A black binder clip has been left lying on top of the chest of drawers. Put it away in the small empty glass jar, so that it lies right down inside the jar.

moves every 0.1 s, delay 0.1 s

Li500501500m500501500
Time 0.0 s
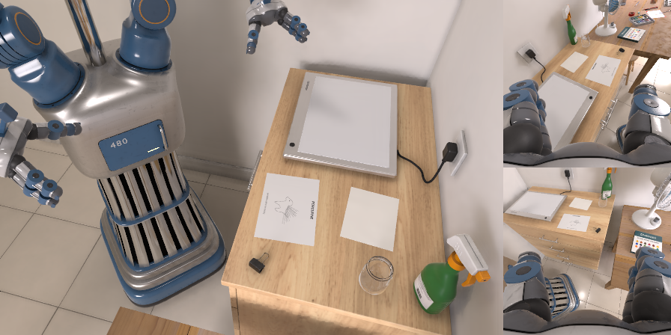C550 R418623360583555507501510401115t500428616i515570617m485570617e343546410 L517632471532548418406509469115t500572616i515429617m485429617e461539508

L499502494501501500500t500495500i500506500m500506500
L499504485502504499500t500488500i500512500m500512500
L498507474503507499500t500488500i500512500m500512500
L498510465504509498500t500489499i500511499m500511499
L497513459505510498500t500490499i500511499m500511499
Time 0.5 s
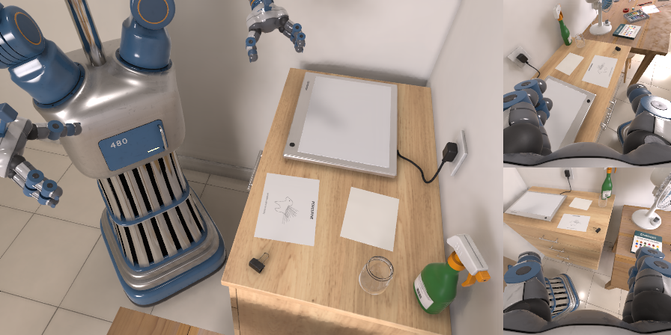C550 R418623360583555507501510401115t500428616i515570617m485570617e343546409 L516634462526550418404512476098t500561616i515441618m485441618e463540508

L496515455506511498500t500489500i500511500m500511500
L496515453506512498500t500488500i500512500m500512500
L496515452506512497500t500488500i500512500m500512500
L496516452506512497500t500488500i500512500m500512500
L495516452506512497500t500498500i500502500m500502500
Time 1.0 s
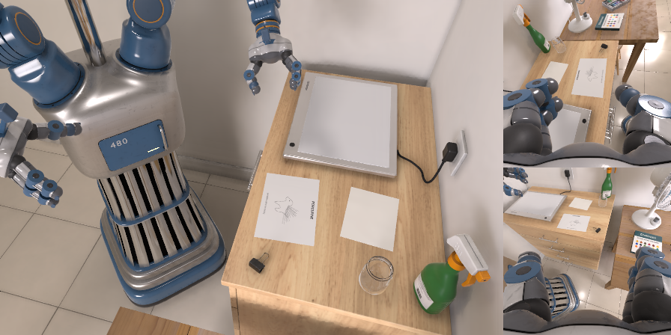C550 R418623360583555507501510401115t500428616i515570617m485570617e343546409 L514643436510559420401517500067t500546616i515456617m485456617e475544506

L496516453506512498500t500490498i500508499m500508499
L496517453506511498500t500496500i500504500m500504500
L496518453506511497500t500492499i500506499m500506499
L495518453505512497500t500485496i500513497m500513497
L495518454505512498500t500500501i500500501m500500501
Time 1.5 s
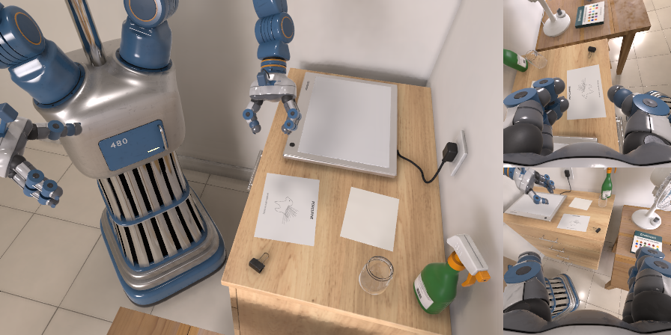C550 R418623360583555506501510401115t500428616i515570617m485570617e343546409 L512653410495567426405520524050t500537615i515464617m485464617e491555495

L496519454506512498500t500504501i500498501m500498501
L496520454506512497500
L495521454506512497500
L494523455506511497500
L494524456506511497500i500499500m500499500
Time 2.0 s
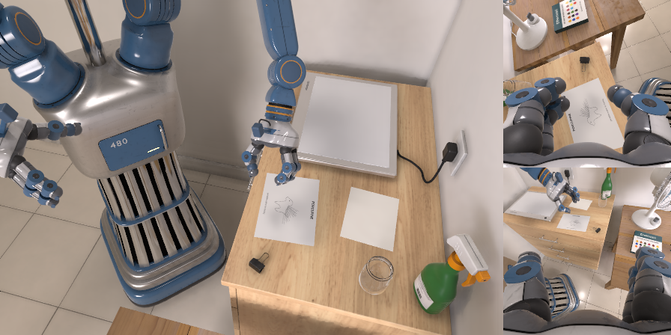C550 R418623360583555506501510401115t500428616i515570617m485570617e343546410 L510664384482575437415520548051t500538616i515464617m485464617e497566469

L494525458506512497500
L494527459506512498500
L494529461505511498500
L494530465505511497500
L494529472504510497500
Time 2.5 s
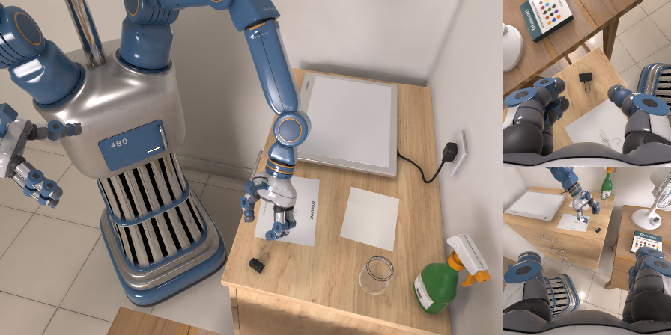C550 R418623360583555506501510401115t500428616i515570617m485570617e343546410 L507680361473583451429517568052t500538616i515464617m485464617e492584442

L495526479503508498500
L496522486503506498500
L497517492502504499500
L498510496501502499500
L499504499
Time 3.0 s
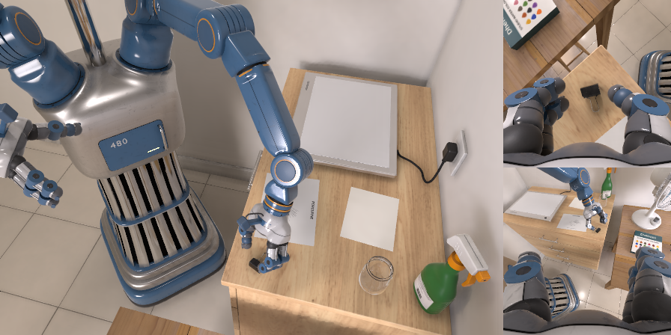C550 R418623360583555507501510401115t500428616i515570617m485570617e343546409 L504692352469587460439514578052t500538616i515464617m485464617e487603429

hold
hold
hold
hold
L499503499t500497500i500503500m500503500
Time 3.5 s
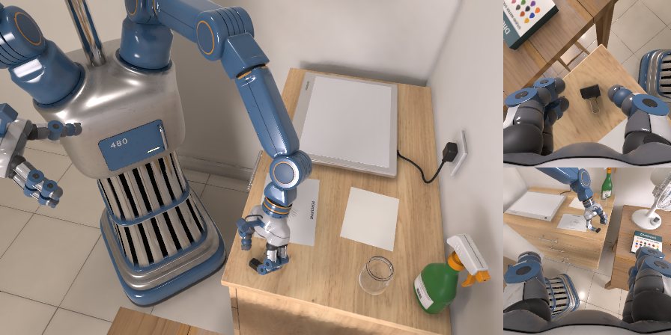C550 R418623360583555507501510401115t500428616i515570617m485570617e343546409 L504693352470587461439514578052t500538616i515464617m485464617e487604429

L498508498500501500500i500502500m500502500
L497512498t500490497i500508498m500508498
L497513498t500498500i500501500m500501500
L497511498t500492498i500507498m500507498
L497510498t500501501i500500501m500500501
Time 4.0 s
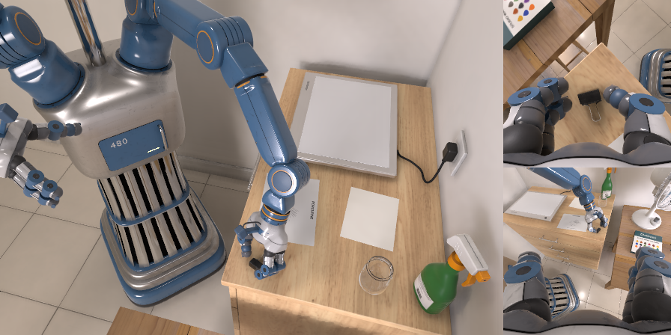C550 R418623360583555507501510401115t500428616i515570617m485570617e343546409 L503698350469587461440514578042t500532615i515468617m485468617e486608428

L499507498
L499505499t500503501
hold
Lt500502501
Lt500503501
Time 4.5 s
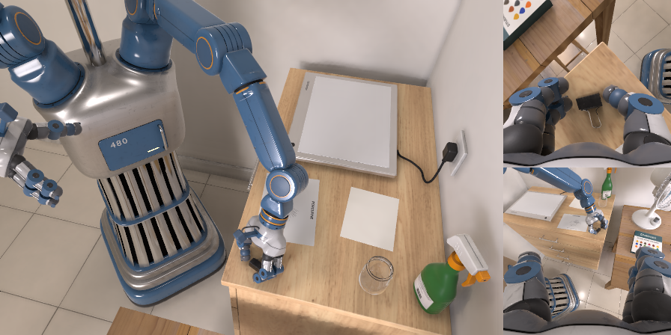C550 R418623360583555507501510401115t500428616i515570617m485570617e343546409 L502700350469587461440514578041t500532615i515468618m485468618e486611427

hold
Lt500500501i500503500m500503500
Lt500493501i500509500m500509500
Lt500490501i500512500m500512500
Lt500494501i500505500m500505500
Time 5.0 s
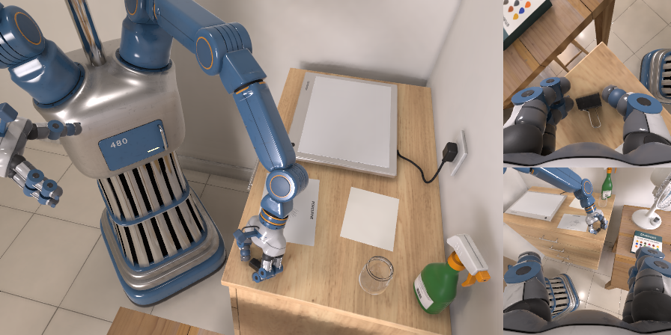C550 R418623360584555507501510401115t500428616i515570617m485570617e343546409 L502700350469587461440514579035t500529616i515472618m485472618e486611427

Lt500497499i500504499m500504499
Lt500495497i500504497m500505497
L500502500t500493496i500506497m500507497
L500498501t500494497
L500493501m499507497
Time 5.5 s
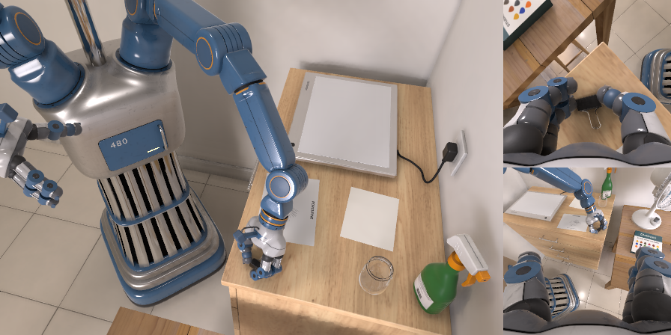C550 R418623360583555507501510401115t500428616i515570617m485570617e343546409 L502700350469587461440514578023t500524615i515480616m485476617e486611427

L501486500500497500500t500497499i500501500m500507498
L503481501500493500500t500499500i500498501m502505498
L506477501500490500500t500500501
L509475500500488500500
L512478500500489500500t500499500m502504499
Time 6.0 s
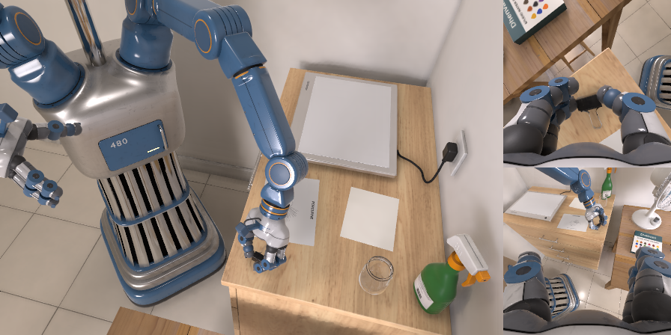C550 R418623360583555507501510401115t500428616i515570617m485570617e343546409 L504691350474587457431514571024t500524615i515481616m484476617e486603428

L512484500500491500500t500497499
L507491500
hold
L500499500
hold
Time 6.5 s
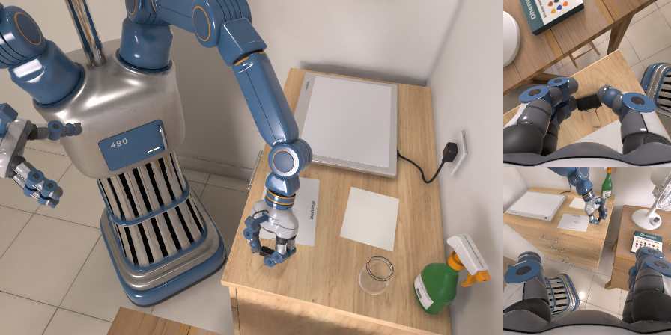C550 R418623360583555507501510401115t500428616i515570617m485570617e343546409 L508685350479587455424514563024t500525616i515480616m485476618e486597430

L500499500499499500500
L503495500497497500500
L507489501494495500500
L511484501490492500500
L515482500487490499500
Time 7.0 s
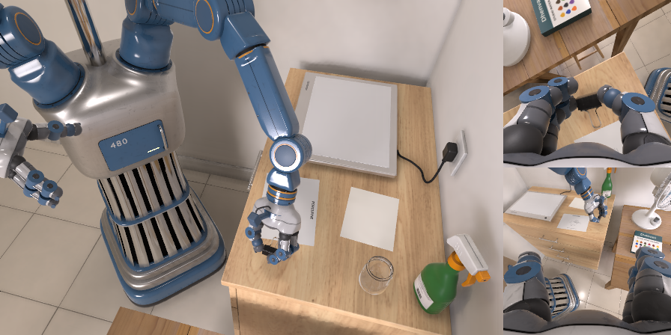C550 R418623359583555507501510401115t500428616i515570617m485570617e343546409 L510682350482583448420518557024t500524616i515480616m485476618e487594432

L518482500486489499500
L520484500486488499500
L522486500487488499500
L523487500487489499500i500501500m501505498
L523490500486489499500
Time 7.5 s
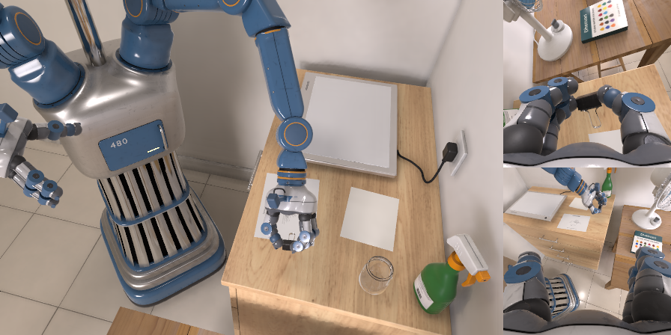C550 R418623360583555507501510401115t500428616i515570617m485570617e343546409 L521674349497567426411532532024t500524616i515480616m485476618e499590446

L524492500486489499500
L525492500486489499500t500496498m501506498
L526491499485488499500i500501500
Re500500500 L527492499485488499500t500495498i500502500m501507498e515569533
L528494499485488499500t500494498i500502499m502508497
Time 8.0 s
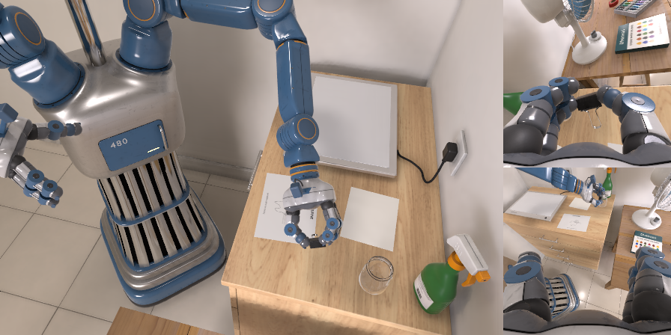C550 R418623360583555507501510401115t500428616i515570617m485570617e343546409 L535669349516546413408538503023t500524615i515481616m484476618e514612466

L528496499485488499500i500502499
L526497499485488499500i500502499
L526499499485489499500t500494497m502509496
L525501498485489499500
L524503498485489499500
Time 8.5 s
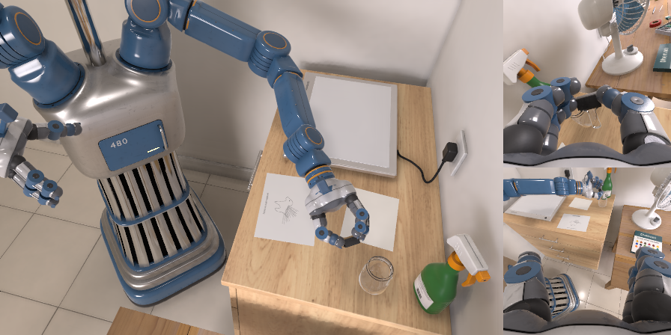C550 R418623360583555507501510401115t500428616i515570617m485570617e343546409 L550668349537522410411536472021t500523615i515483615m484476618e512644473

L522505498486489499500
L518507498488490499500
L513508498490492499500
L509507498493494499500e477517480
L505506497495496499500e488506487
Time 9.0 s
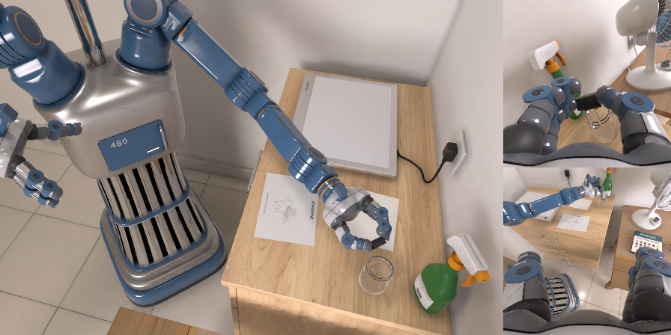C550 R418623360583555507501510401115t500428616i515570617m485570617e343546409 L562671349554502416419529449020t500522615i515484615m484476618e497666464

L501502497496498500500t500497499i500499500e495501492
Lt500499500i500498501m503507497
hold
L498500499i500498501
Lm502506498
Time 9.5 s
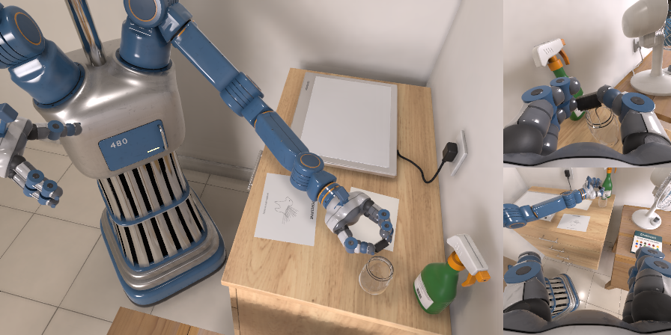C550 R418623360583555507501510401115t500428616i515570617m485570617e343546409 L563672349556499417420527446022t500524616i515482616m485476618e494668460

hold
L502499496500499499500e498497493
L505499491500497499500e495493484
L506502488500496500500e493491477
L507505487500496501500e492488475
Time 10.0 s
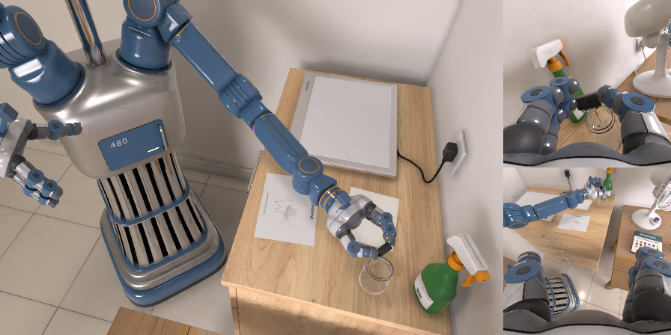C550 R418623360583555507501510401115t500428616i515570617m485570617e343546409 L565672346558498419422528444023t500524616i515481616m485476618e493666457

L505509489500496500500e494486477
L501514494500495500500t500496498m501507497e497488484
L499517499500496500500t500497499m501506498e499492491
L498516502e501497495
L498513502
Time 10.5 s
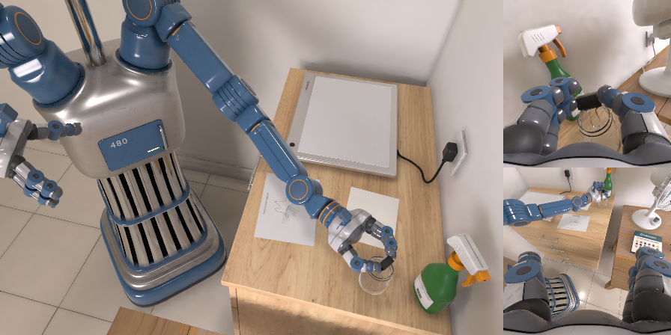C550 R418623360583555507501510401115t500428616i515570617m485570617e343546409 L566679342564499423426527438023t500524616i515481616m485476618e490660447

L499509502
L499506501
hold
hold
Lm502505498
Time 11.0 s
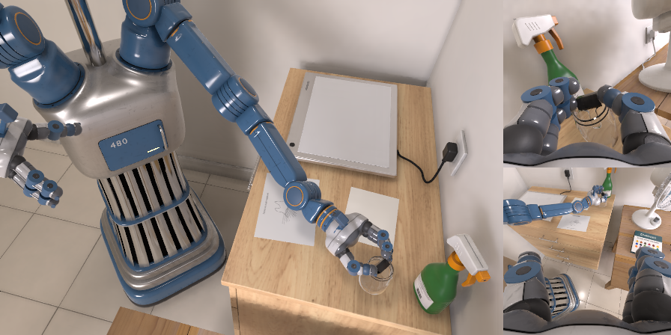C550 R418623360583555507501510401115t500428616i515570617m485570617e343546409 L566683343564499423426527438023t500524616i515481616m485476618e490660446

Lt500499499m501502499
Lt500501500m500499500
Li500499500
Lt500502500i500498500m500498500
Lt500503500i500497500m500498500
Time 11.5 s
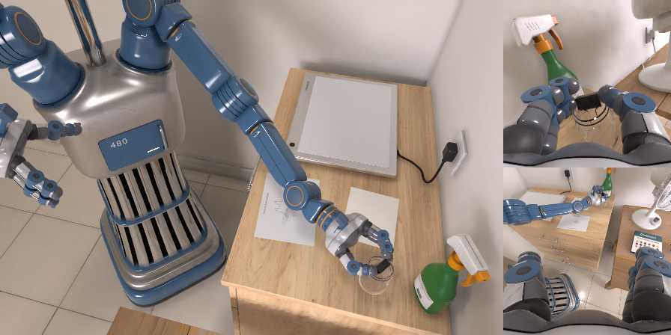C550 R418623360583555507501510401115t500428616i515570617m485570617e343546409 L566683343564499423426527438025t500525616i515481616m485475618e490660446

Lt500504500i500495500m500496500
Lt500509500i500488501m500491499
Lt500514500i500483501m500487499
Lt500517500i500479501m500483499
Li500483501
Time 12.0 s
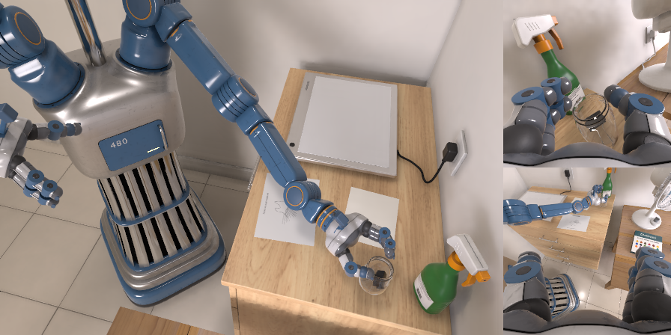C550 R418623360583555507501510401115t500428616i515570617m485570617e343546409 L566683343564499423426527438046t500536616i515469617m485466618e490660446

Lt500509500
hold
Lt500502500i500497500
hold
Le503497501
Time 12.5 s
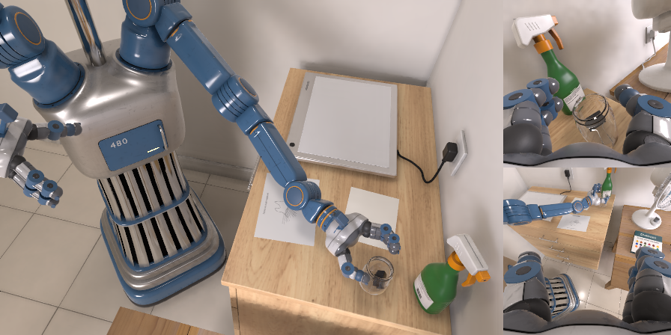C550 R418623360583555507501510401115t500428616i515570617m485570617e343546409 L566683343564499423426527438069t500547616i515456618m485455617e490660446

Li500499500
L500498501
L500497500
L500496501501499501500e503501505
L499492501503499502500e505506511
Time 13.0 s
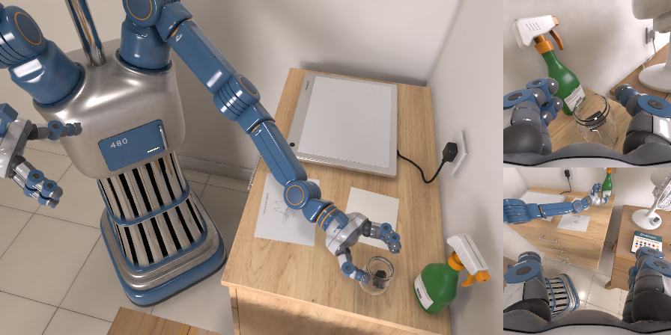C550 R418623360583555507501510401115t500428616i515570617m485570617e343546409 L566682343564499423427527438070t500547616i515455618m485455617e491659447

L499487503503500503500e506508515
L498485504503500503500e507506515
L497483504504500503500e512498515
L496484504505501503500
L493481507506501505500
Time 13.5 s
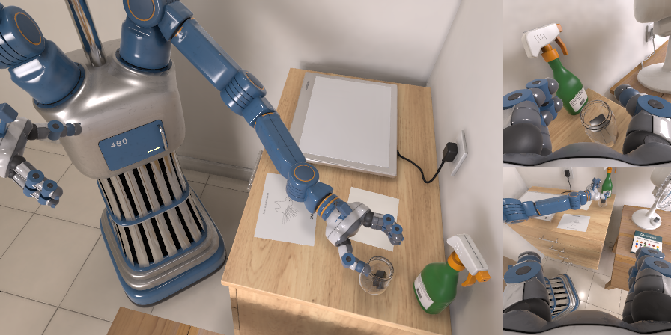C550 R418623360583555507501510401115t500428616i515570617m485570617e343546409 L565675344565507424425527439070t500547616i515455618m485455617e495661454

L489479512509500508500e534466527
L486478517511500510500e534458527
L483478522512500510500
L482480521512500510500
L483484519510500509500
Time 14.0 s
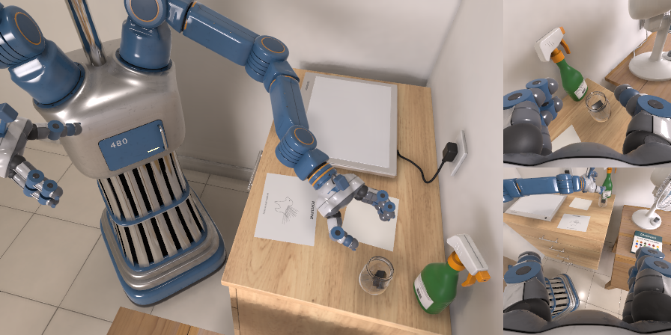C550 R418623360583555507501510401115t500428616i515570617m485570617e343546409 L557663353561530427421526444070t500547616i515455618m485455617e511645468

L486487516508500507500
L489490513507500506500
L493493509504500504500
hold
hold
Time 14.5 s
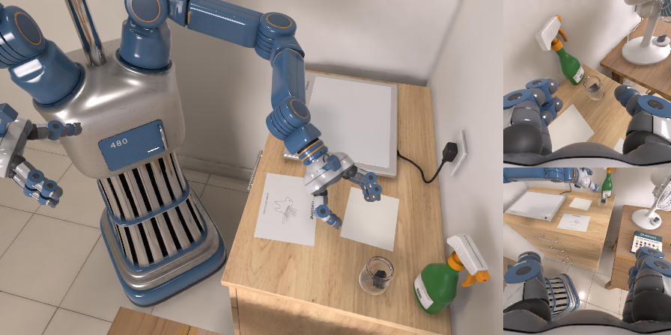C550 R418623360583555507501510401115t500428616i515570617m485570617e343546409 L551658360557545432418524448070t500547616i515455618m485455617e516632474

hold
L500498500
hold
hold
L500498500
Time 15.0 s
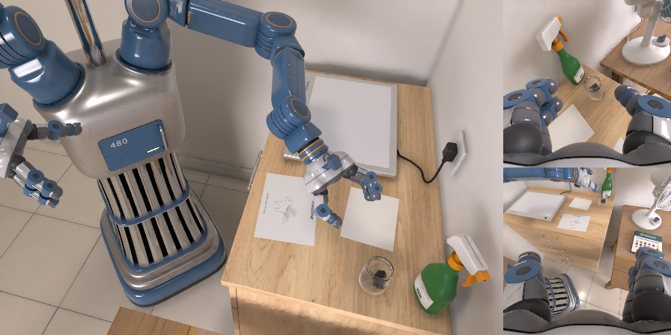C550 R418623360583555507501510401115t500428616i515570617m485570617e343546409 L551658360557545432418524448070t500547616i515455618m485455617e516632474

hold
hold
hold
hold
hold
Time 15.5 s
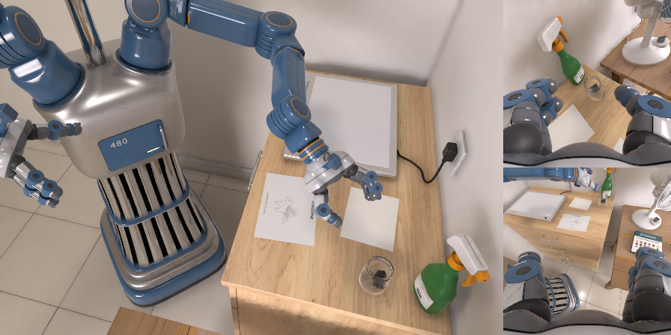C550 R418623360583555507501510401115t500428616i515570617m485570617e343546409 L551657360557545432418524448070t500547616i515455618m485455617e516631474

hold
hold
hold
hold
hold
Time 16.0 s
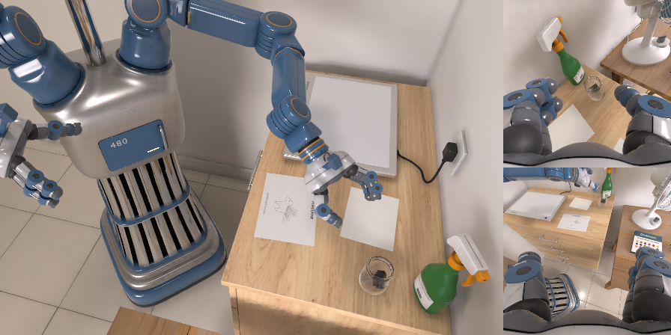C550 R418623360583555507501510401115t500428616i515570617m485570617e343546409 L551657360557545432418524448070t500547616i515455618m485455617e516631474

hold
hold
hold
hold
hold
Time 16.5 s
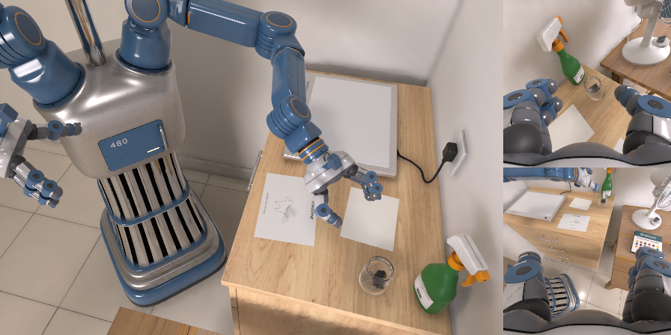C550 R418623360583555507501510401115t500428616i515570617m485570617e343546409 L551657360557545432418524448070t500547616i515455618m485455617e516631474

done
